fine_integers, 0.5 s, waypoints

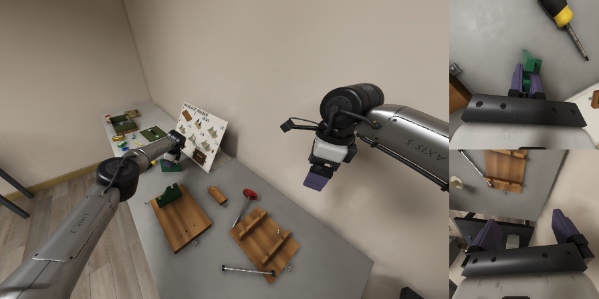R 592 -31 334, 1 1 -100, 100 -2 1, 94. L 619 601 59, -21 37 -91, 87 50 0, 10. Base. Head 29 37. Camera 236 42 610, 70 38 -60, 48 -88 0
59235,-3137,33425,-22475,-21948,-232,9400,61899,60120,5866,-13761,-23792,-3079,991,0,0,0,4996,6445

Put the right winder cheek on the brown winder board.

59228,-3125,33431,-22474,-21949,-233,9400,61816,58679,8657,-15016,-23299,-2934,0,1,0,1,4996,6445
